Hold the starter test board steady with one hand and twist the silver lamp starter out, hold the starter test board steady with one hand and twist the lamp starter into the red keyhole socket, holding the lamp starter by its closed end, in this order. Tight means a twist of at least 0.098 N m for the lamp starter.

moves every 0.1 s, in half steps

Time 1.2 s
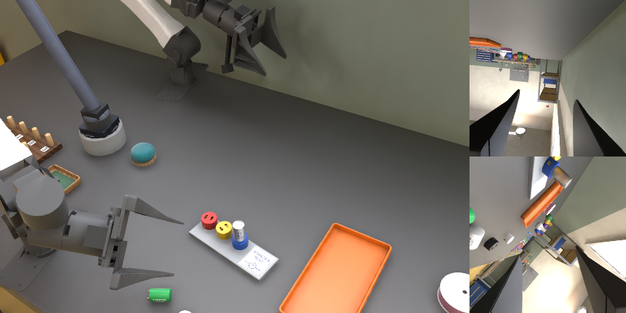C541 R466643361597524490524436573075 L513641487575529440564496577075

hold
R504498501499500502500 L503496490499502504500
R509494505499498504500 L505492476498506512500
R516488511497496510500 L508486452498510520500
R525480516494494515500 L510478426496516526500
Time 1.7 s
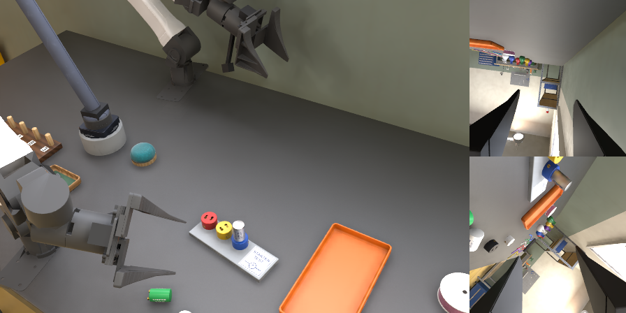C541 R468643363596528492525437573075 L514641482570535438566501575075

R533476522490490520500 L507480398493518529500
R535474529488488526496 L505486378494520534492
R535480536487484530500 L501498365494520534500
R530488538484482533495 L498506360496518534488
R527496537484480533500 L494512358497518532500
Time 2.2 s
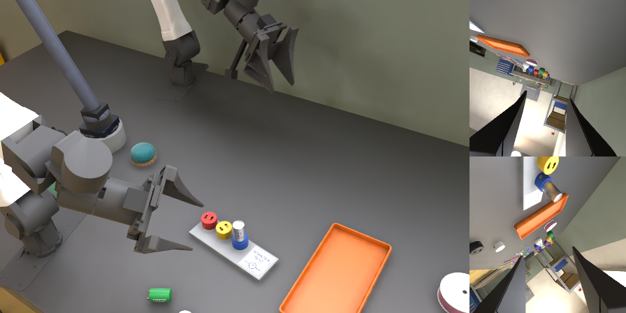C541 R475639369589546498528449581066 L515639456552546428573520565056

R521500535482480532494 L492514358497518530490
R519502533483480530500 L492518358498516529500
R518506532481478530495 L490522357498516529489
R519508528481478530500 L488526359498516529500
R517512526479478529495 L486528358497516530490
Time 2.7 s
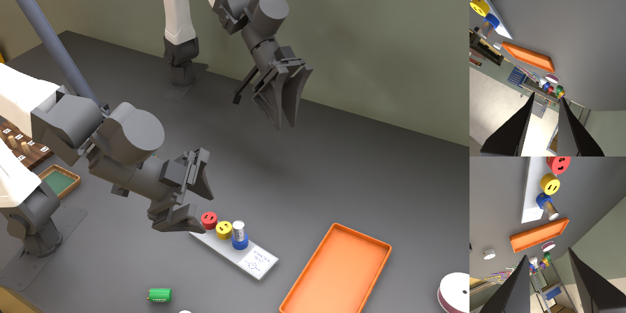C541 R479640376577564503525466591051 L514642427534553422574536557026

R516514524479478527500 L485530360497516530500
R517518522479476527495 L483532359497516530490
R520520518480476525500 L481536361499518531500
R522522517480474525495 L478540362499518531492
R523524515478474525500 L474544363499518533500
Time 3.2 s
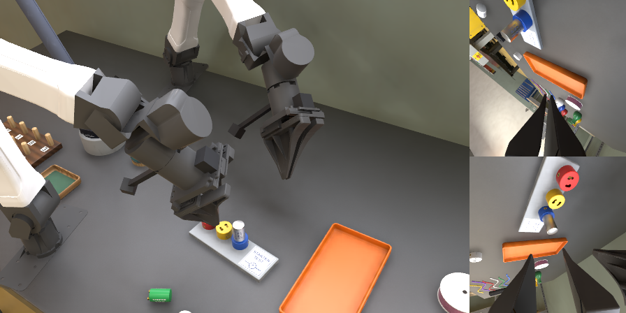C541 R483645380562578505513483598040 L511648397514555418571552547005

R526524512478474525500 L472548364498518535495
R524524509479476523500 L469550374500520535500
R525522507482478520500 L466550390500520535500
R521518506485480516500 L465548414500518534500
R518514503488484513497 L466544438501516532500
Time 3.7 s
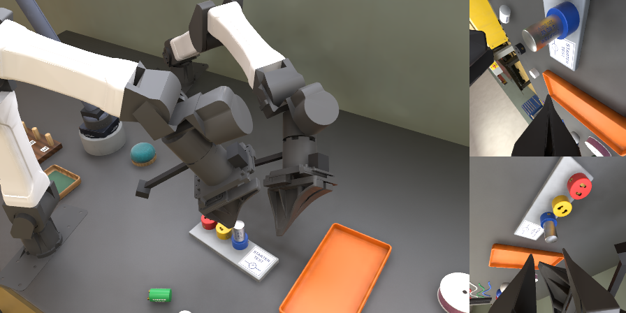C541 R487649382551586503500496600040 L506654375492554416564567537000

R512510502491490508500 L473536463501512523500
R508506500494494505500 L480528482
R504502501 L487518496
hold
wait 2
R512498503500502500500 L484504506498502506500
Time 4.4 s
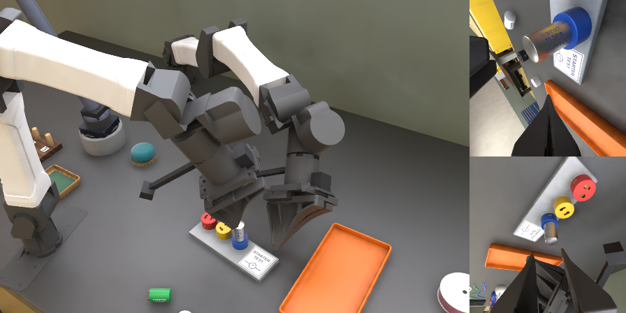C541 R488650382547588503496499600037 L504658370484553417560573535000

R519500508501504498500 L477502514496500507500
R514514510500504500500 L475512522497498510500
R505530512501506502500 L479518521497496512500
R502544509 L487546515501496511500
R498554506501504502500 L488570511505498512500
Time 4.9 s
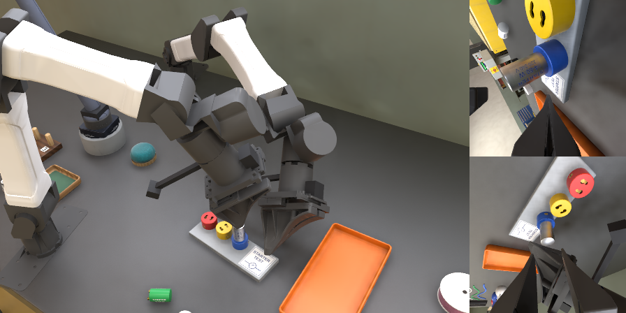C541 R490653384548588502499499600037 L501666374483553417553576537000

R497558503 L491560508
R497554503 L494556507
R497540503
L494556513
R498514501 L494556515
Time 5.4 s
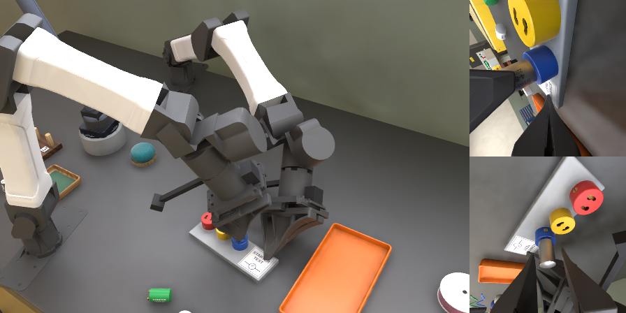C541 R490661384548588502499498600037 L501668373483549415553578534000

hold
R498512501499502504494 L493560517515500506500
L491582529523498507500
L492602539531496509500
R498508501 L493606544533494508500
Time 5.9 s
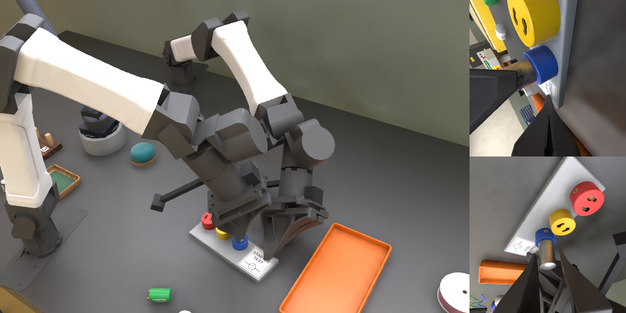C541 R490661384548588502500498600031 L501668373483549415553577534000

R498508501499500502492
hold
R498508501499500502492
hold
R498508501499500502492
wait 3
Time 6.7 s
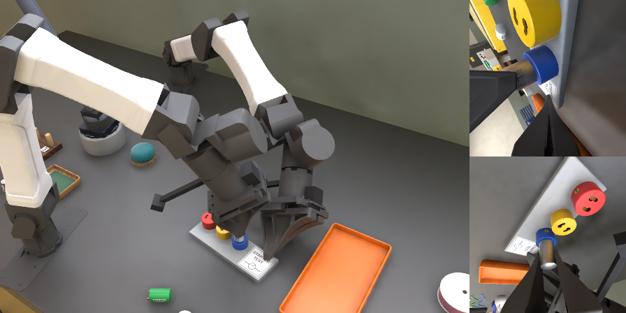C541 R490661384548588501500499600020 L501668373483550415553577534000

R499506498499490502500
R499504496499480502500
R499502496499468502500
R501502498499462502500
R501502498500460500500
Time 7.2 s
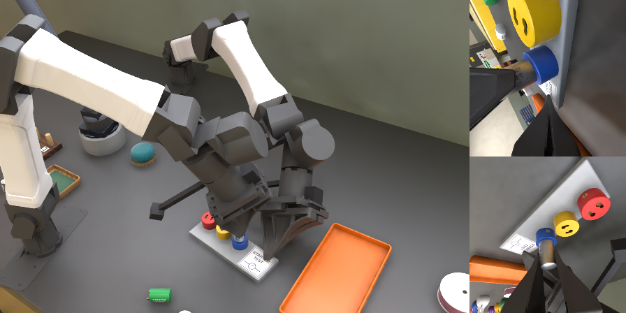C541 R490661384546588509483499598020 L501668373483550415553577534000

R501502498500458500500
R502502499498458499500
R502500499498458499500
R503500497498458499500
R503500497500456500500
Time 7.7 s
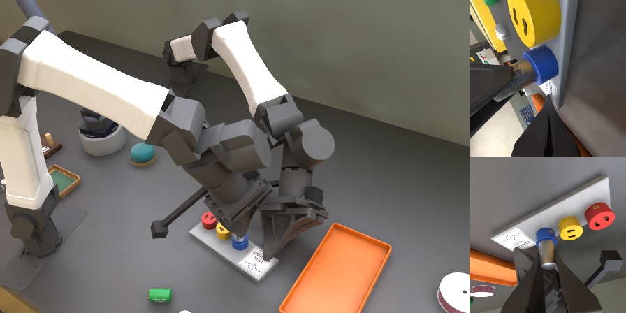C541 R490661384542588522454500589020 L501668373483550415553577534000

R503500497501458498500
R503500497499460498500
R505494497499472498500
R505488497499486498500
R504478499499498496500
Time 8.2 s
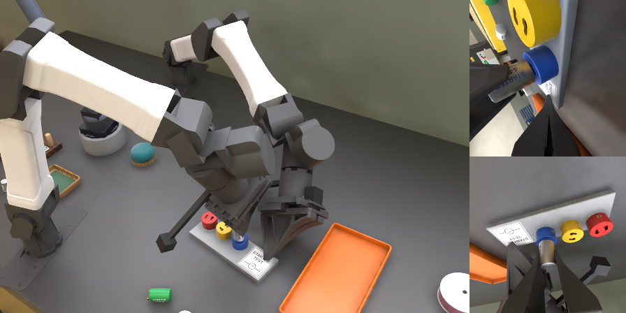C541 R490661384537588529437501578020 L501668373483550415553577534000

R504470501499506496500
R504458499
R503450497
R505456497
hold
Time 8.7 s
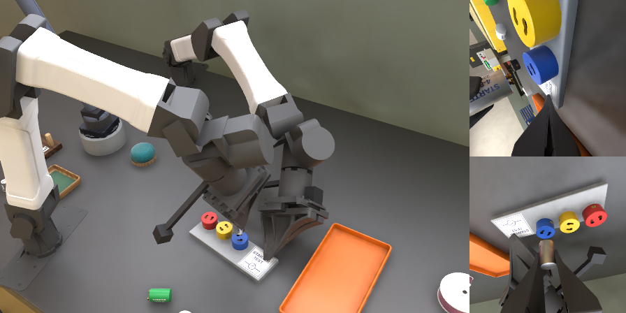C541 R490656384538588529439501579020 L501668373483550415553577534000

hold
hold
R499492502499488498500
R496498507500476500500
R490490514501464496500
R485484523502456494500
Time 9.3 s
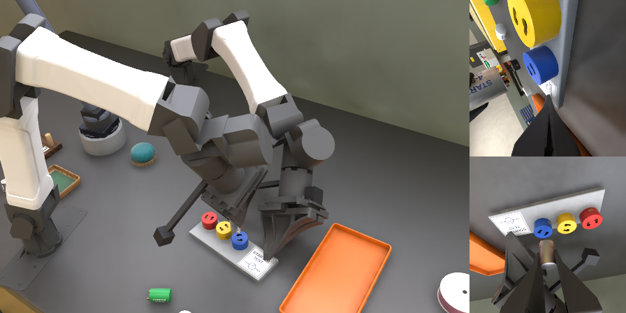C541 R488656385535588532430501571020 L501668373483550415553577534000

R475488528499454496500
R466492532499454496500
R461494539499454496500
R456498541501452498500
R457502539501452498500
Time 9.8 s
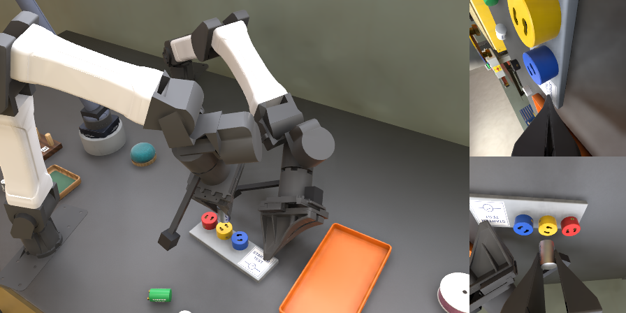C541 R482655391524588541411503545020 L501668373483550415553577534000

R458506536501454498500
R462514530500454500500
R469520526499454502500
R484514518500454500500
R495510511499454498500
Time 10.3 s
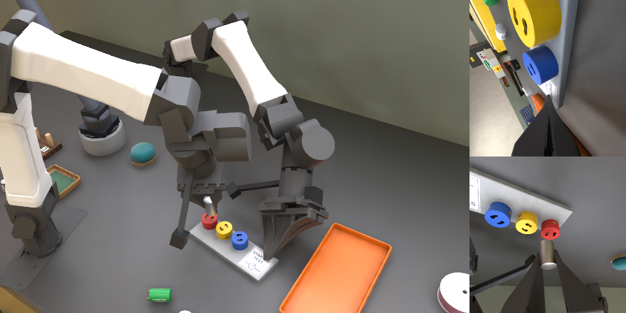C541 R476657397510588546401504512020 L501668373483550415553577534000

R499508504498458499500
R504506501496466499500
R504504501496478499500
hold
hold
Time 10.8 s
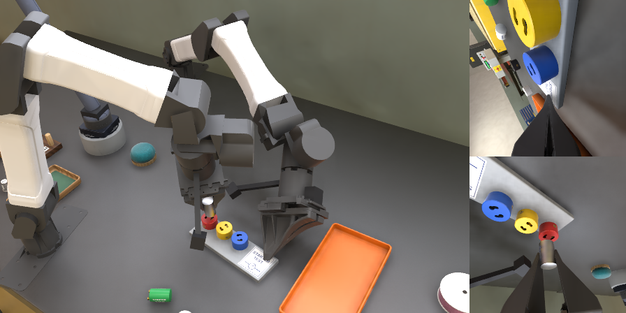C541 R475659397500589545401505491020 L501668373483550415553577534000

R506500500
hold
hold
R500504500499504504500
R498506499500510508500
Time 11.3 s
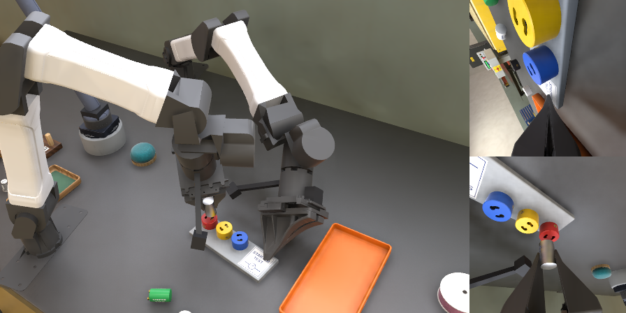C541 R475659397500589545400504492020 L501668373483550415553577534000

R498506499500510508500
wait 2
R502500501
hold
R500502500498492499500
R498504499498484499500
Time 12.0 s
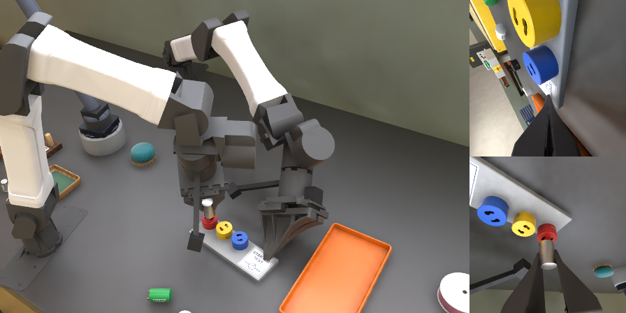C541 R475660397499589545400502495020 L501668373483550415553577534000

R498512499499484502500
R496520499498490506500
R495522496498498508500
R492520493496500507500
R490518493
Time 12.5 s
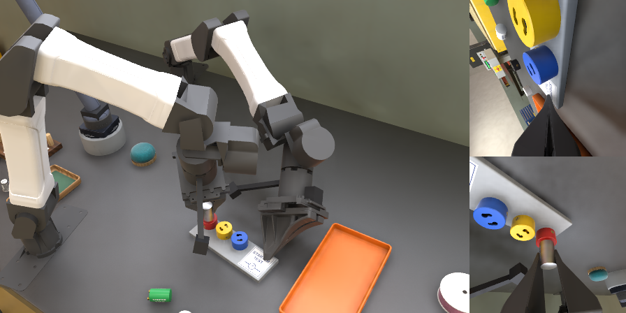C541 R474662396496589545401500489020 L501668373483550415553577534000

hold
hold
R490512497499512504500
R493508496499526502500
R491510495499536502500
R487514494498542506500
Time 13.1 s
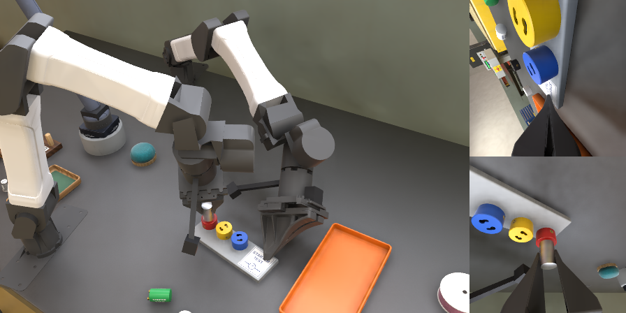C541 R474662396501589546400501501020 L501668373483550415553577534000

R484520491498544508500
R478524491495544511500
R471528491494544513500
R466532494493544517500
R464534494495544517500
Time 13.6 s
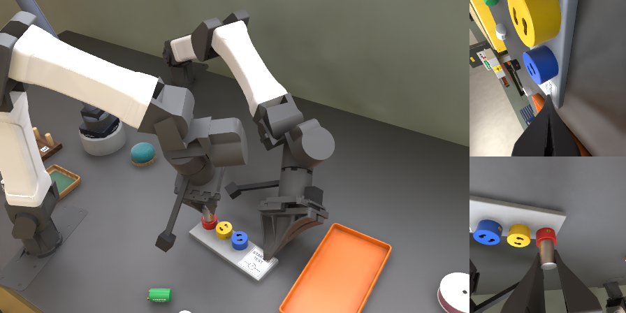C541 R475662397517589543407501536020 L501668373483550415553577534000

R461534492494544519500
R457536491494540521500
R452538488491534522500
R446540484491530524500
R442540483490528526500
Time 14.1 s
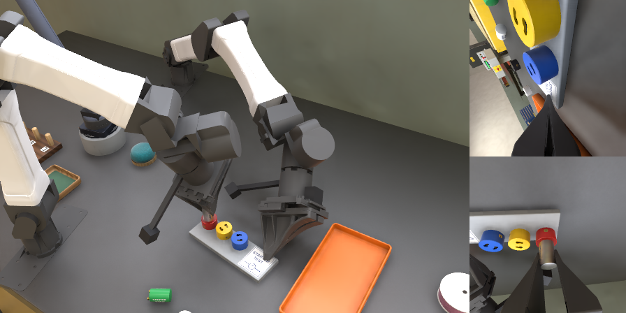C541 R475662397527588539417501555020 L501668373483550415553577534000

hold
hold
R441540482491510531500
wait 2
R455530489494508521500 L495578532525496507500
R469520491495506515500 L496552522515498505500
R483510495498502508500 L497526510508500502500
R494502498499500502514 L501506502502500501500
R497502497 L500502500
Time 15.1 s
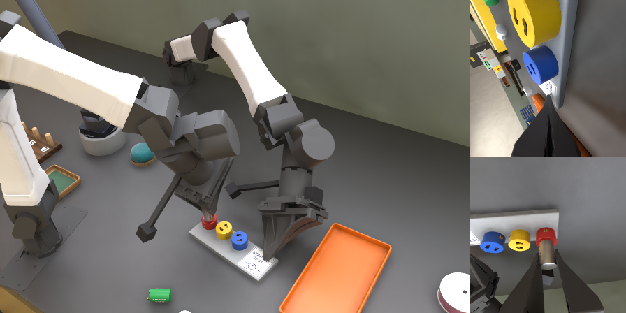C541 R475661397529588538420501560022 L501667373482549415553578533000

R497502497 L500502500502500499500
hold
R499498498 L504496499501498498500
R501482498498502499500 L507460496497498497500
R503462497499502498500 L512422493493498494522
R505442497 L507398496492500493500
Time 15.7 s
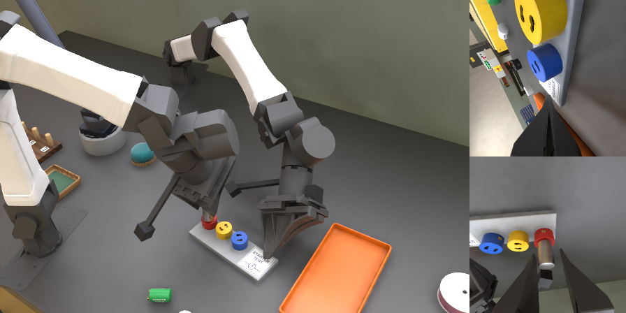C541 R474660397528588538420500560034 L501665373483549415553578534009

R507426498 L506386502491502495540
R505416497 L508382509493502496531
R504414501497502495508 L511382512493502496530
R501422498 L514394517
R501436498499502498500 L513414519
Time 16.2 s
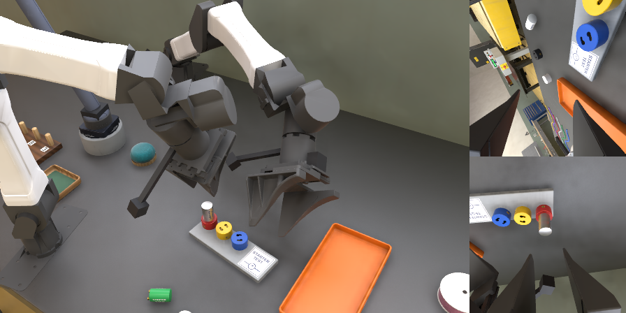C541 R475646397530588537420501560042 L502647374483548414555578532075

R500456500 L509440513
L504460507
hold
hold
hold
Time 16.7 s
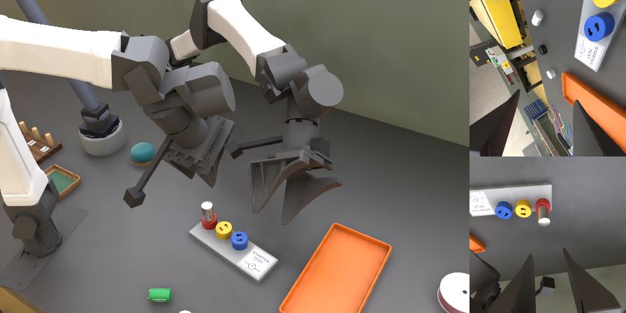C541 R475642397529588537420501560042 L503643376483548414554578532075

hold
hold
hold
hold
hold
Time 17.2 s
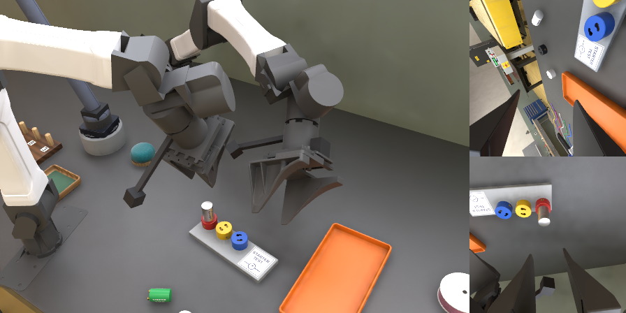C541 R475641397529588537420501560042 L503643376483548414554578532075

done
